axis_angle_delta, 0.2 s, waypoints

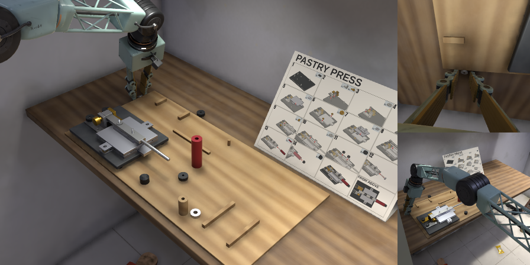R 1170 227 30, 12 35 -93, -99 13 -8, 31. Base. Camera 382 -864 844, 56 57 -60, 71 -70 0

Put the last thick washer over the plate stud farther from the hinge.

position: 0.0 0.0 0.0; rotation: 0.30 -0.84 -0.46 0.1; gripper: 3.1
base: 0.0 0.0 0.0
